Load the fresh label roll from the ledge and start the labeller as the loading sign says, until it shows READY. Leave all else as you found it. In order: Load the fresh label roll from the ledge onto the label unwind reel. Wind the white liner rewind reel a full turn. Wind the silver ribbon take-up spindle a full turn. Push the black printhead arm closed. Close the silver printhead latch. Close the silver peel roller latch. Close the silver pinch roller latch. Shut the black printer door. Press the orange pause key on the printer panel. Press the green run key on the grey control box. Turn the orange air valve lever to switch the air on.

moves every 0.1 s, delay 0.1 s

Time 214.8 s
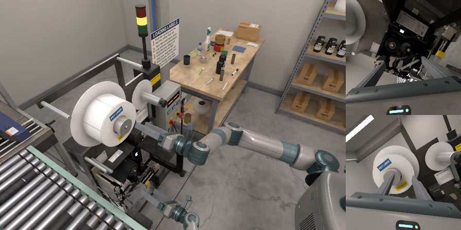C543 R475656403415498553535573559062e580697424 L472755375421507560539582542128e535732252

R530510534479500513500
R529511535478500513500
R529511535478500512500
R529510535479500512500
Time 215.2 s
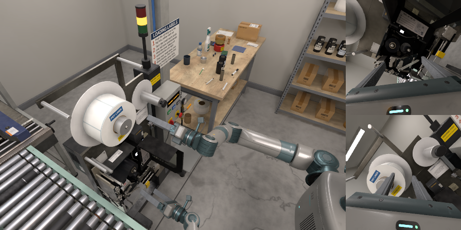C543 R483659412415498553524588542062e584707434 L472755375421507560539582542128e535732252

R530510535479501512500
R529510535479501513500
R528510535479500513500
R526511538479500513500
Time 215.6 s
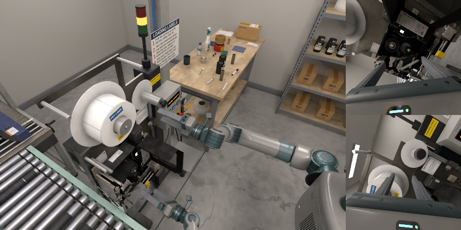C543 R492663424415500553511598519062e589718442 L472754375421507560539582542128e535732252

R523511541479500513500
R516511545479500513500
R508510546479501513500
R496507541480501513500
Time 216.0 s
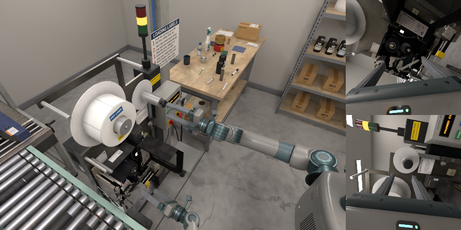C543 R499667440415500553495599491062e595728448 L472754375421507560539582542128e535732252

R486504533481501512500
R483501522484500510500
R485500514488500507500
R492499507
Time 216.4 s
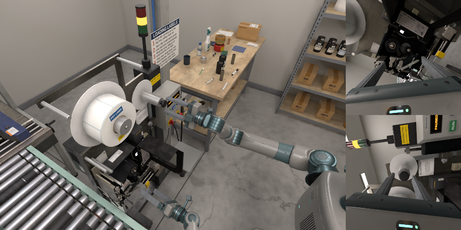C543 R494668449415500553484595473062e595732446 L472755375420507560539582542128e535732252

R497499503497500502500
hold
R501499500500500501460
R501498499500500501460
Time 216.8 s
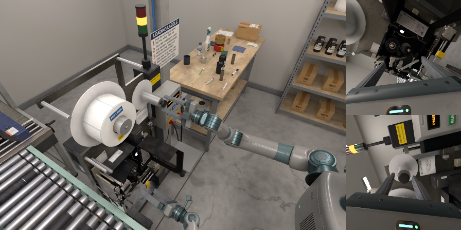C543 R493669450415501553481593469062e595732445 L472754375421507560539582542128e535732252

R501499499500500500460
R502496500500500500490
R502496500501500500490
R502497500501500500490
hold
R502497500500500501500
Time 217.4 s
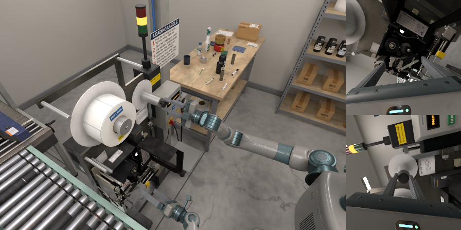C543 R492669450415501553482593469039e595733446 L472755375421507560539582542128e535732252

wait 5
R502496500513500493500
R502496499527500484500
R502496499544500474500
R502496499553500467500
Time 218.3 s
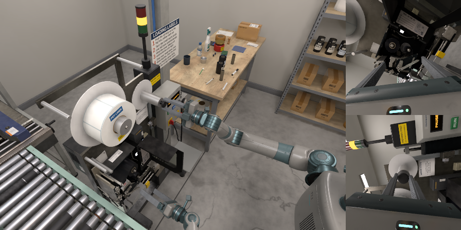C543 R492669450415501553492599486039e598728450 L472755375421507560539582542128e535732252

R502497499559500464500
R502497499561500462500
R502498499562499462500
R502498499562499462500
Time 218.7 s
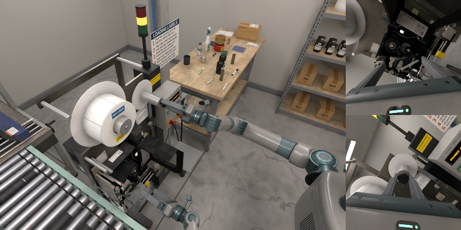C543 R492668450416500553531581549039e604713460 L472755375421507560539582542128e535732252

R502498500561499462500
R502499500561499462500
R502499500561499462500
R502499500561499461500
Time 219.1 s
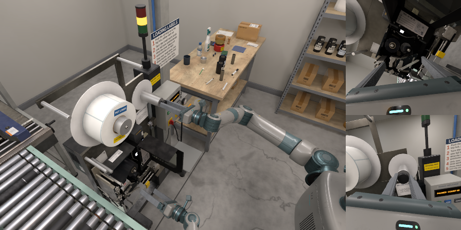C543 R492668450416500554553512584039e610698465 L472755375420507560539582542128e535732252

R502499501561499461500e516454505
R503499501560499462500
R503499502552499467500
R503499502541500473513
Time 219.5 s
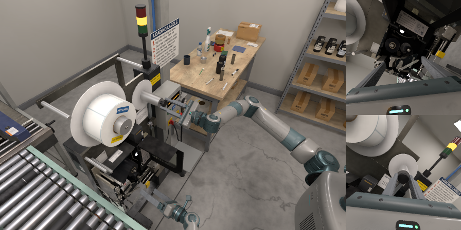C543 R492668449415499553541435564039e614684466 L472755375420507560539582542128e535732252

R503499502526500483500
hold
R502501500
R501500499498500500500
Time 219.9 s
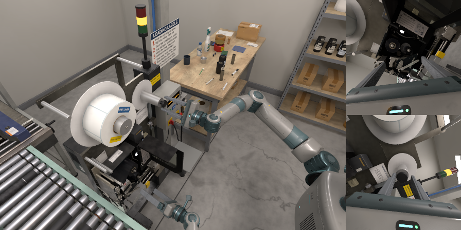C543 R493668450415499553527413541052e616679466 L472754375421507560539582542128e535732252

R500500499487500507500
R501499499474500516500
R501499499459500526500
R501499499448500533500
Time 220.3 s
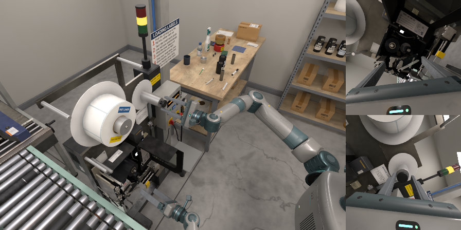C543 R493668450415500553534424555052e615683467 L472755375421507560539582542128e535732252

R501499499442500537500
R501499500440500538500
R501499500440500539500
R501499499439500539500
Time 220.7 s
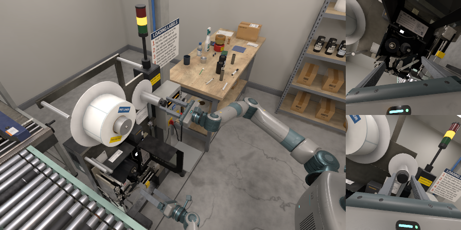C543 R492668450415501553553491585052e610698466 L472755375421507560539582542128e535732252

R502499499439501539500
R502499499439501539500
R502499500439501539500
R501499500439501539500
